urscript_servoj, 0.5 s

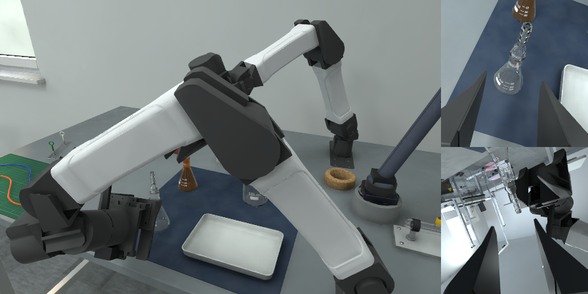R joints 43 28 90 -4 67 -1, 445 143 147, 36 86 -36, -89 43 14, 42. L joints -15 40 81 75 37 70, 465 245 97, 5 -81 -58, -100 -6 -1, 59. Camera 177 657 441, 27 -86 -43, -95 -30 0
servoj([0.7430, 0.4807, 1.5645, -0.0716, 1.1704, -0.0177]) # right
rq_move(112) # right
servoj([-0.2688, 0.6935, 1.4207, 1.3027, 0.6462, 1.2181]) # left
rq_move(54) # left

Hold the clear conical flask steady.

servoj([0.7612, 0.5212, 1.5448, -0.1372, 1.2196, -0.1270]) # right
rq_move(122) # right
servoj([-0.2678, 0.7039, 1.4089, 1.3386, 0.6284, 1.2196]) # left
